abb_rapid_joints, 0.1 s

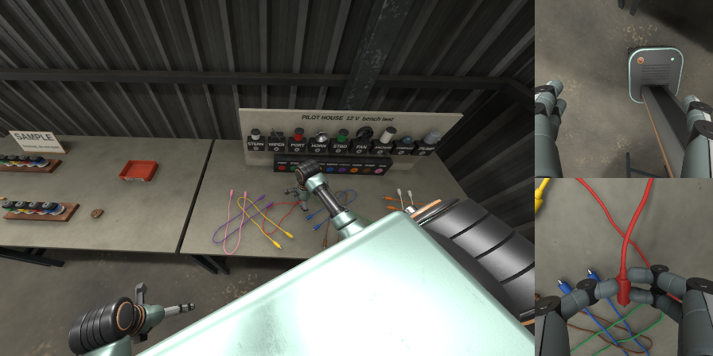R joints -1 18 99 16 -99 17, 409 -343 72, -1 -4 -100, 97 -25 0, 7, tips 0 -13 129, 12 11 131, -12 11 130. L joints -33 8 139 7 -105 91, 232 248 131, 0 -1 -100, -9 -100 1, 126, tips 0 75 145, 12 -74 147, -12 -74 147. Torso joints 906. Base. Head -26 53. Camera 117 -33 799, 54 -26 -80, -44 -90 0
T_ROB_R: MoveAbsJ [-1.0,18.5,99.4,16.2,-98.6,17.1], vmax, fine, tool0;
T_ROB_R: g_MoveTo 6.8;
T_ROB_R: Set_thumb [0.0,-12.8,128.8];
T_ROB_R: Set_index [11.5,10.7,131.2];
T_ROB_R: Set_middle [-11.5,11.5,130.4];
T_ROB_L: MoveAbsJ [-33.2,7.6,138.6,7.4,-105.1,91.1], vmax, fine, tool0;
T_ROB_L: g_MoveTo 126.1;
T_ROB_L: Set_thumb [0.0,75.1,145.4];
T_ROB_L: Set_index [11.5,-74.1,146.5];
T_ROB_L: Set_middle [-11.5,-74.1,146.5];
Set_torso [905.6];
Set_base [0.0,0.0,0.0];
Set_head [-25.8,53.4];

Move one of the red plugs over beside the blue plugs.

T_ROB_R: MoveAbsJ [-8.0,15.4,107.0,12.9,-100.1,35.6], vmax, fine, tool0;
T_ROB_R: g_MoveTo 0.0;
T_ROB_R: Set_thumb [0.0,9.7,111.4];
T_ROB_R: Set_index [11.5,-11.2,114.2];
T_ROB_R: Set_middle [-11.5,-9.6,116.9];
T_ROB_L: MoveAbsJ [-33.3,7.7,138.6,7.5,-105.0,91.2], vmax, fine, tool0;
Set_base [-0.1,0.0,0.0];
